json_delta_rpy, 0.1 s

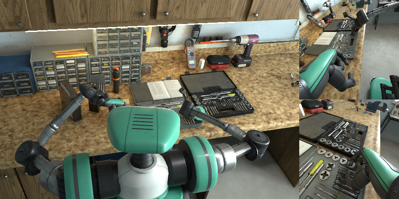R 485 -395 20, 43 2 -90, 6 -100 0, 7, tips 18 31 106, 18 61 108, 7 44 67, -10 41 59, -22 41 54. L 398 -3 142, -40 -23 -89, -51 86 0, 12, tips 18 -28 106, 17 -66 108, 6 -44 74, -10 -40 66, -21 -39 59. Base. Camera -484 171 1070, 71 -24 -66, -25 -97 8

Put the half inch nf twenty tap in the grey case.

{"right": {"grip": 0.10, "middle": {"middle_x": 0.0, "middle_y": -0.1, "middle_z": 1.6}}, "left": {"grip": 0.13}}
